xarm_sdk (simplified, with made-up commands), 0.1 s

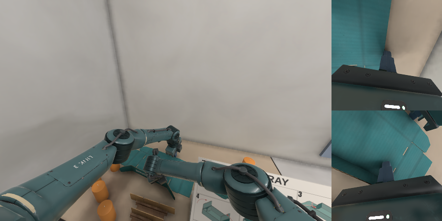R 495 144 866, 44 -7 -90, 53 -78 32, 0. L 652 123 865, 24 -5 -97, 94 -24 25, 0. Base. Head 16 27. Camera 115 24 1446, 86 25 -45, 28 -96 0
right.set_servo_cartesian([494.8, 144.0, 866.4, 160.2, -17.6, 40.4])
right.set_gripper_position(0)
left.set_servo_cartesian([651.7, 122.8, 864.7, 165.8, -0.8, 75.7])
left.set_gripper_position(0)
base.move(0.0, 0.0, 0.0)
head.move(16.3, 27.0)

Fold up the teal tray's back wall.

right.set_servo_cartesian([494.0, 143.4, 854.6, 160.8, -17.1, 40.3])
left.set_servo_cartesian([648.0, 124.6, 863.7, 166.6, 1.2, 75.5])
base.move(-0.1, 0.0, 0.0)
